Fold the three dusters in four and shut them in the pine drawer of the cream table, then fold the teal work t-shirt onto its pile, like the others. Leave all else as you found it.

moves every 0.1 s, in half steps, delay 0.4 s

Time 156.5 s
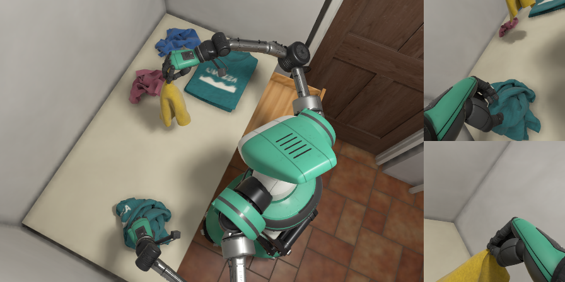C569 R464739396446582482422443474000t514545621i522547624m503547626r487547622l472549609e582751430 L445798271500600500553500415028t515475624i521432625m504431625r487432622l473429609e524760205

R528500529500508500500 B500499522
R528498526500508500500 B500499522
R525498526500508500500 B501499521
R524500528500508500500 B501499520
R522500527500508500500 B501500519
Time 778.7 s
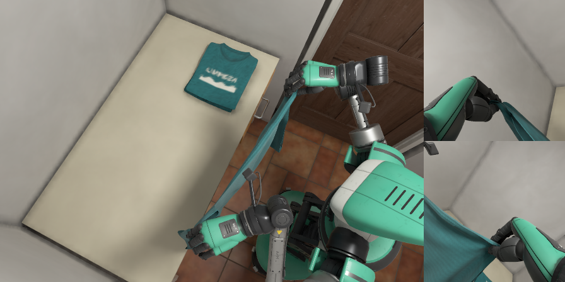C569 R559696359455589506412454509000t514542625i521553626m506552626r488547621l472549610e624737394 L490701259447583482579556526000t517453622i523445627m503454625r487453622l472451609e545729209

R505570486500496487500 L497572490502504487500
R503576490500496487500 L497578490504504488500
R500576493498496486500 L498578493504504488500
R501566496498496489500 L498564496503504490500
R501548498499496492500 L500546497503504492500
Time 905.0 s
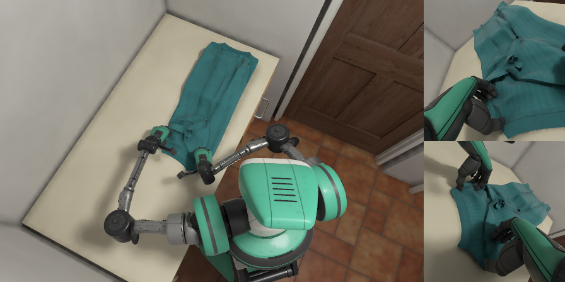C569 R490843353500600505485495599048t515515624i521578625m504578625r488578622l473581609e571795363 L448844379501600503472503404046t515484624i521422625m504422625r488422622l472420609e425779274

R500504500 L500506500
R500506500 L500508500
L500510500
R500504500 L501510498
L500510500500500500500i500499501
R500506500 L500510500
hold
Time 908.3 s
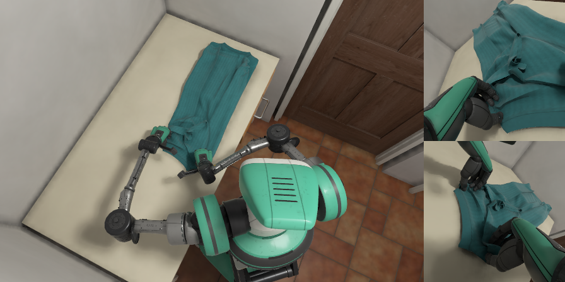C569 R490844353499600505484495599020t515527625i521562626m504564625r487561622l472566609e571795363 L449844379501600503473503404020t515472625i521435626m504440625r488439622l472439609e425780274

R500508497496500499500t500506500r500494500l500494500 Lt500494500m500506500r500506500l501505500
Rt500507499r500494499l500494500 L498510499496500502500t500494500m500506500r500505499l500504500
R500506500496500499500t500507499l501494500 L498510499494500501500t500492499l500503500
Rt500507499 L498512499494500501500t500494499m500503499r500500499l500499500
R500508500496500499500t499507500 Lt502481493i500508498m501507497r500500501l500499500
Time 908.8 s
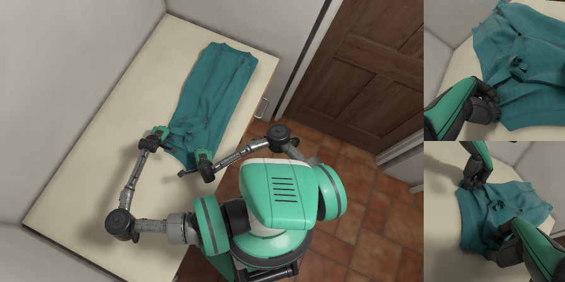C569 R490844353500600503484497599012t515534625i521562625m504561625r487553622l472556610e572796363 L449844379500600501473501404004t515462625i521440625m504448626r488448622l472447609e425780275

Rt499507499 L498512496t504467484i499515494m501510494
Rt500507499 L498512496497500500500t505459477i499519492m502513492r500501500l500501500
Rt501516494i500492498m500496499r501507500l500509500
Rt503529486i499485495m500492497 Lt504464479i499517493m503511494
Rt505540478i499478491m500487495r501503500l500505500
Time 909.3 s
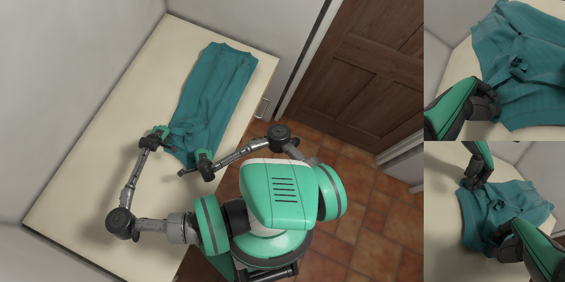C569 R490844353499600501484499599007t515540626i521562625m504561625r487549622l473549610e572796363 L449844379500600499473499404000t515460626i521442625m503450627r488451622l472450609e425780276

hold
hold
Ri497479492r500498499
hold
R500500500 L500502500
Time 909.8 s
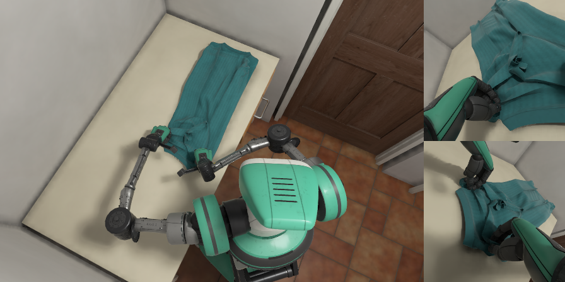C569 R490844353499600500484500599001t516545625i521561625m504561625r487556622l473556610e572796363 L449844379499600499473499404000t517456624i522443624m504451626r488452622l472451609e425780276

R500492500 L500494500
R500480503498500499500 L499480502m500512493
R502466507 L499466502
R504462508 L500458503503500500500t502467480
R506462509e502472511 L502460504
R507464510e501458516 L503462510
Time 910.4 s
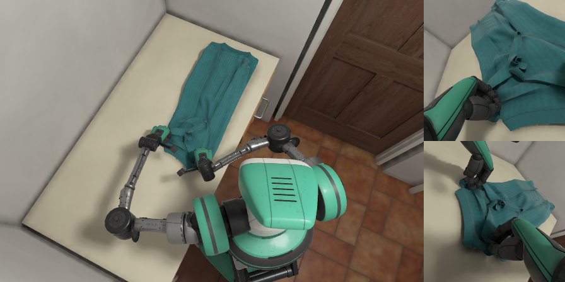C569 R490843353500600500484500599001t516545625i523561626m503561625r487555622l473556610e572796363 L448844379500600498472498404000t518454624i522442625m505452626r488452622l472451609e425780276

R508464513e504460515 L505462514
R510468517498500499500e506464515 L507464518
R510468520e511462516 L507466520
R508472519e510466513 L508472519
R508478513 L506478515
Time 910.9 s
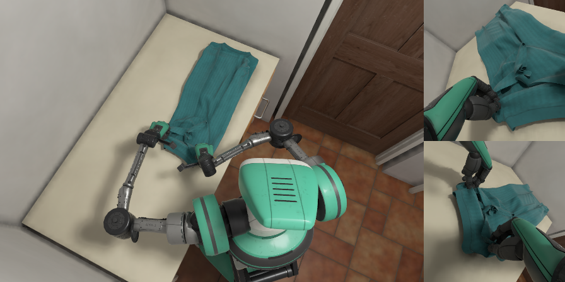C569 R491833355500600500484500599001t516545625i523561626m503560625r487555622l473556610e573790366 L449834380500600499473499404000t519453623i522442625m506453625r488453622l472451609e424778276

R506488509 L504488508
L502496504
R500500500
hold
hold
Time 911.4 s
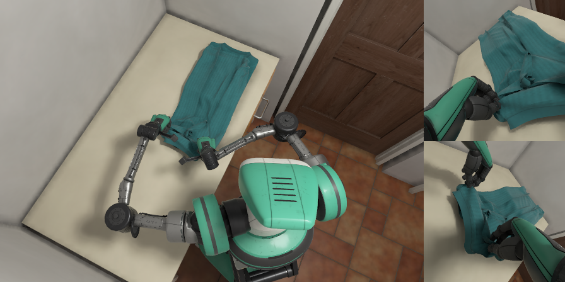C569 R493826359500600499484501599001t516545625i523561626m503560625r487555622l473556610e575781369 L451826385500600499472499404000t519453623i522442625m506453625r488453622l472451609e425778280

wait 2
R504490508e504480505 L502490507
R510478517503500500500e510462510 L508478516
R516466529e519462514 L514464528503498500500
R518460536504500501500e525470514 L518458536504500498500
R520460543 L517460540506500499500
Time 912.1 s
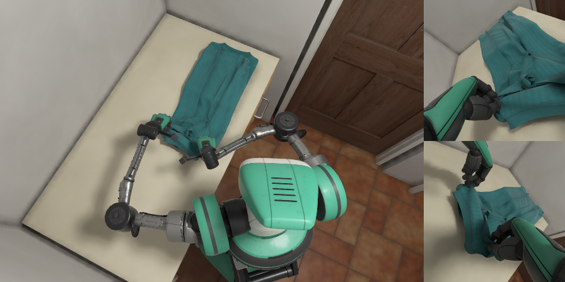C569 R494826360501600499484501599001t516545625i523561626m503560625r487555622l473556610e576781370 L451826385500600499472499404000t519453623i522442625m506453625r488453622l472451609e425778281

R522460544504502501500 L518462543
R522470544 L520470543503500500500
R521476546504500501500 L520474543503500500500
R524480548 L519478544504500501500t502471482m500502499
R526480549502502501500 L521482546
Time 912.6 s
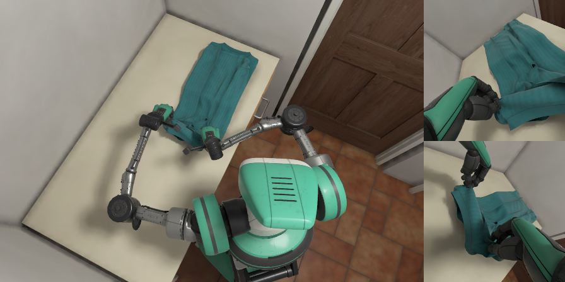C569 R497817368500600502484498599001t516545625i523561626m503560625r487555622l473556610e581773373 L454817393501600502473502404000t519453623i522442625m506454625r488453622l472451609e426779288

R526484552502502501500 L523482547503500500500i498521491
R525486554503502500500 L523486550504500498500
R525488554503502500500e536488505 L523488550
R526490552e535488504 L523490550
R524494545503500500500 L519494542503498500500
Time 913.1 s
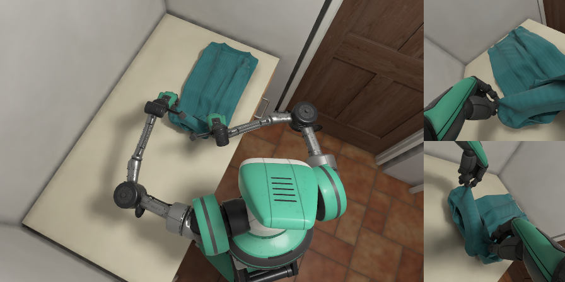C569 R504810382499600505485495599001t516545625i523561626m503561626r487555622l473556610e590770375 L460810406501600504473504404000t516447621i522439626m505462620r488453622l472451609e430780300

R518498533 L514496531
R508498516502500501500 L506498515
R502498504 L500498503502500501500
hold
hold
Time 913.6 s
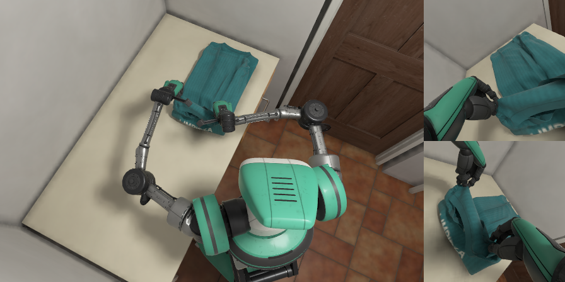C569 R511808395500600507486493599001t516545625i523561626m503561626r487555622l473556610e599768376 L466808418502600506473506404000t515447621i519438626m505462620r488453622l472451609e436780313

R500500500
hold
L500500500
hold
hold
hold
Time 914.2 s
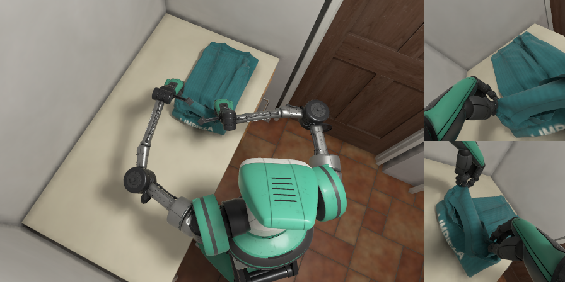C569 R511808396499600507486493599001t516545625i523561626m503561626r487555622l473556610e600768376 L466808419502600506473507404000t515447621i519438626m505462620r488453622l472451609e438780314

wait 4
B502498500
B507494500
B513489500
L504502505 B518484500
B523480500
B527476500
B530473500
B533470500
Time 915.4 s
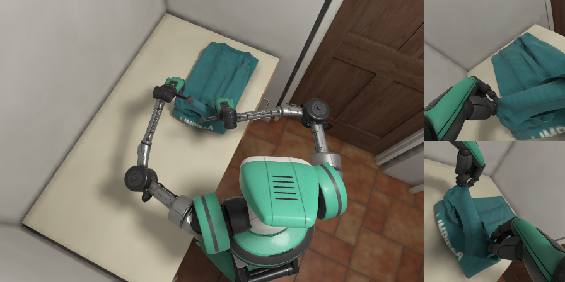C569 R512807398499600508486492599001t516545625i523561626m503561626r487555622l473556610e602768380 L467807421502600507473507404000t515447621i519438626m505462620r488453622l472451609e439780317

B535469500
B537467501
B538466501
B538466500
B536468500
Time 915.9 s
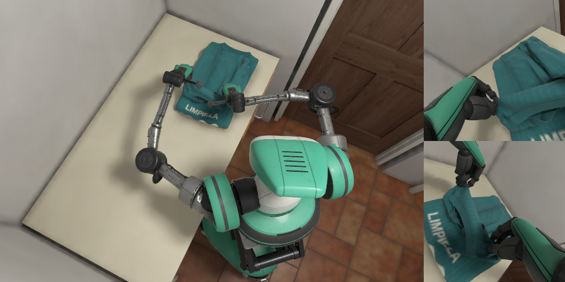C569 R520808415499600507486493599001t516545625i523561626m503561626r487555622l473556610e611768397 L475808438502600507473507404000t515447621i519438626m505462620r488453622l472451609e448780335

B535469500
B533471500
B529474500
B525478500
B521481500
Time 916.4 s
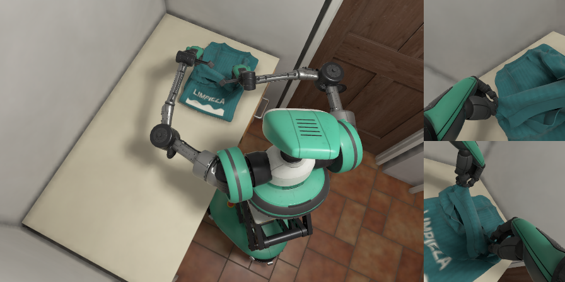C569 R533808441499600507486493599001t516545625i523561626m503561626r487555622l473556610e622768421 L488808464502600506473507404000t515447621i519438626m505462620r488453622l472451609e459780359

B517485500
B511490500
B506495500
hold
hold
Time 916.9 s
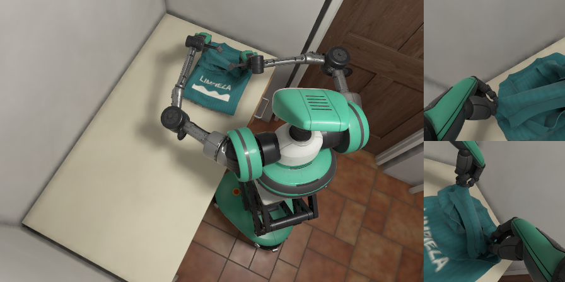C569 R540808458499600507486493599001t516545625i523561626m503561626r487555622l473556610e630768439 L496808481502600506473507404000t515447621i519438626m505462620r488453622l472451609e468780377

hold
hold
hold
hold
hold
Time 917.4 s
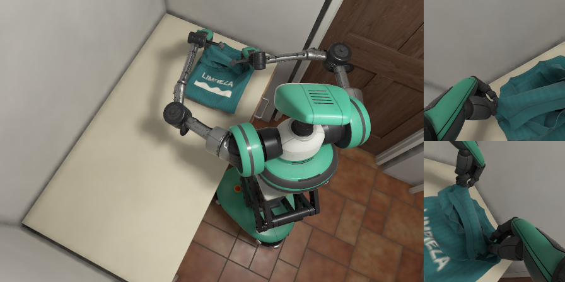C569 R543808463499600507486493599001t516545625i523561626m503561626r487555622l473556610e632768443 L498808486502600506473507404000t515447621i519438626m505462620r488453622l472451609e469780380

hold
hold
R502500501
R504500508 L504500508
R508502516497502500500 L508502516497500500500
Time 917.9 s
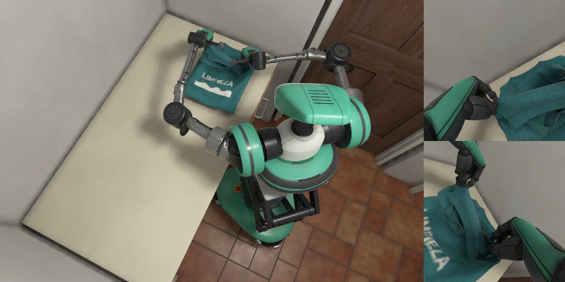C569 R543808463499600507486493599001t516545625i523561626m503561626r487555622l473556610e632768443 L498808486502600506473507404000t515447621i519438626m505462620r488453622l472451609e469780380

R512508524496502499500 L512506524496500502500
R516512532496502499500 L514510531496498502500
R516514535496502499500 L516514532496498502500
R516514532494504501500 L514514531496500502500
R516516529494504501500 L513516530496500502500
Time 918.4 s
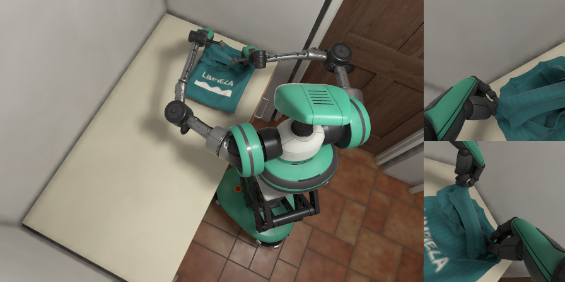C569 R544808465499600506487494599001t516545625i523561626m503561626r487555622l473556610e633768443 L499808488502600505473505404000t515447621i519438626m505462620r488453622l472451609e471780382

R514518528496502499500 L512516527
R512520527496502499500 L514518525496498502500
R512522524496502499500 L512520524496500502500
R512524524496504499500 L510524523496500502500
R512526524496504499500 L509528522
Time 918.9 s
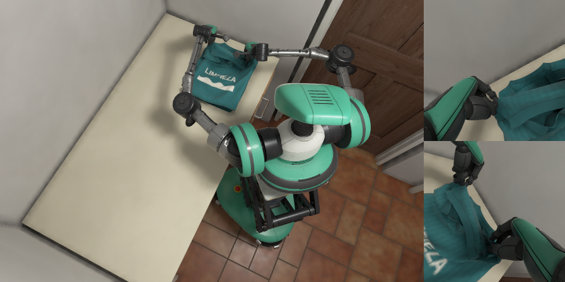C569 R548812473499600501489499599001t516545625i523561626m503561626r487555622l473556610e636771443 L502813496500600501474501404000t515447621i519438626m505462620r488453622l472451609e478779391

R512528521496504499500 L510530520497500500500
R511530518e506506499 L510530517497500500500
R508526513497502500500 L508526513497500500500
R504518511 L504520508499500502500
R504510505
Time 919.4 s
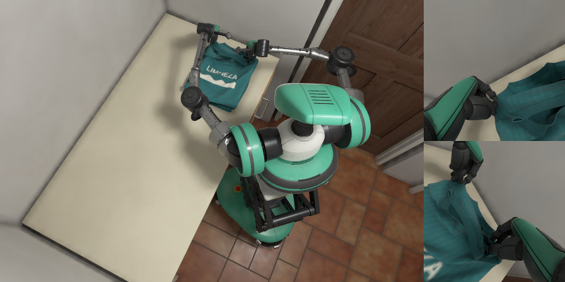C569 R550818479500600497491503600001t516545625i523561626m503561626r487555622l473556610e638773443 L505818502499600497474497403000t515447621i519438626m505462620r488453622l472451609e486779397

R502504501 L499502502
hold
hold
hold
hold
